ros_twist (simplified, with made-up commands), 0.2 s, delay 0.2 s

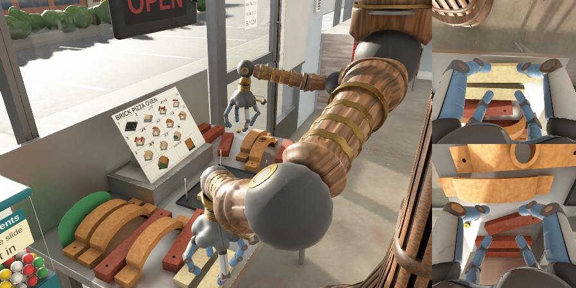R 751 -395 134, 10 0 -99, 70 71 7, 92, tips 0 -56 179, 56 0 179, 0 56 179, -56 0 179. L 414 419 61, 6 0 -100, -74 67 -4, 83, tips 0 51 179, 52 0 179, 0 -51 179, -52 0 179. Base. Camera 20 1020 787, 48 -76 -43, -86 -51 -4

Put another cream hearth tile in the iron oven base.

right_twist: {linear: {x: 0.000, y: 0.000, z: 0.000}, angular: {x: 0.00, y: 0.00, z: 0.00}}
right_gripper: {position: 0.092}
right_thumb: {thumb_x: 0.000, thumb_y: 0.000, thumb_z: 0.000}
right_index: {index_x: 0.000, index_y: 0.000, index_z: 0.000}
right_middle: {middle_x: 0.000, middle_y: 0.000, middle_z: 0.000}
right_ring: {ring_x: 0.000, ring_y: 0.000, ring_z: 0.000}
left_twist: {linear: {x: 0.001, y: -0.002, z: -0.050}, angular: {x: 0.00, y: 0.00, z: 0.00}}
left_gripper: {position: 0.088}
left_thumb: {thumb_x: 0.000, thumb_y: 0.014, thumb_z: 0.000}
left_index: {index_x: 0.012, index_y: 0.000, index_z: 0.001}
left_middle: {middle_x: 0.000, middle_y: -0.008, middle_z: 0.000}
left_ring: {ring_x: -0.007, ring_y: -0.001, ring_z: 0.001}
cmd_vel: {linear: {x: 0.000, y: 0.000}, angular: {z: 0.00}}
